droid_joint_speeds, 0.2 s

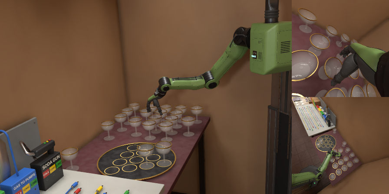R joints 16 35 79 -82 59, 494 -512 138, -8 -3 -100, 40 -92 0, 93, tips 15 -7 124, 24 101 125, 6 101 125, -10 41 66. Torso joints 821. Base. Camera 1142 1238 774, -31 -91 -28, -94 34 -8

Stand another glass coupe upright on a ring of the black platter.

[-0.01, -0.01, -0.03, 0.08, -0.04, 0.03, 0.000, 0.000, 0.000, 0.000, 0.000, 0.000, 0.000, 0.000, 0.000, 0.000, 0.000, 0.000, 0.000, 0.000, 0.000, 0.00]
